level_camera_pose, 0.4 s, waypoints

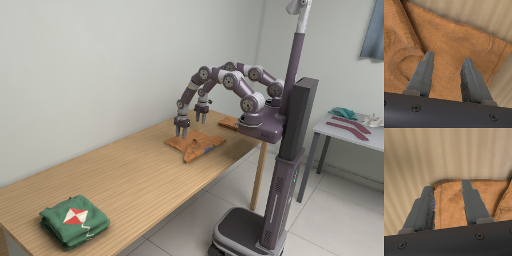R 121 835 2006, 0 100 0, 83 0 -56, 40. L -12 838 1740, 0 100 0, -83 0 56, 40. Base. Camera 920, 3 41 91, 100 -7 0
R530709751500600500583500444040 L497709685500600500417500556040 B500500500

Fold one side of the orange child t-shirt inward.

R530709752499600501582502443040 L497710686499600501417498556040 B491505495
